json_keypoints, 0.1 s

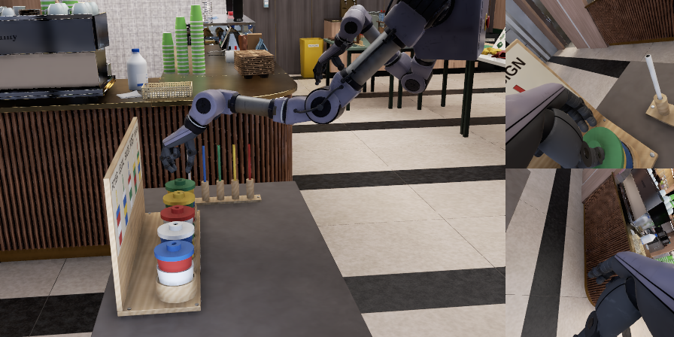R 420 -299 335, -12 -29 -95, 99 -8 -10, 96, tips 15 -12 123, 26 105 124, 5 106 125, -16 106 122, -40 102 103. L 681 333 164, 0 0 -100, -99 -11 0, 31, tips 15 -24 124, 22 -69 125, 5 -70 125, -12 -43 56, -28 -39 52. Base. Camera -201 1726 670, 40 -86 -30, -91 -42 -2
{"right": {"points": [435.2, -265.2, 449.0, 362.7, -294.5, 341.0, 477.7, -304.4, 328.9], "thumb": [15.0, -12.0, 123.1], "index": [25.9, 105.4, 124.4], "middle": [5.0, 106.3, 125.3], "ring": [-16.1, 106.2, 121.7], "little": [-39.7, 102.0, 103.2]}, "left": {"points": [681.5, 332.4, 283.6, 656.1, 330.0, 163.6, 706.5, 335.5, 163.5], "thumb": [14.7, -23.8, 124.3], "index": [22.5, -69.5, 125.3], "middle": [5.0, -69.7, 124.9], "ring": [-11.7, -42.6, 55.8], "little": [-27.5, -39.3, 52.0]}, "base": [0.0, 0.0, 0.000]}

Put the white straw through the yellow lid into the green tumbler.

{"right": {"points": [435.5, -265.1, 449.2, 363.1, -294.4, 341.2, 478.0, -304.3, 329.1]}, "left": {"points": [696.5, 295.2, 307.4, 669.8, 296.2, 187.5, 722.9, 294.9, 187.4], "thumb": [14.8, -23.0, 124.3], "index": [22.4, -70.8, 125.3], "middle": [5.0, -70.5, 125.0], "ring": [-11.7, -39.9, 62.6], "little": [-27.5, -38.2, 56.7]}, "base": [0.0, -0.1, 0.000]}
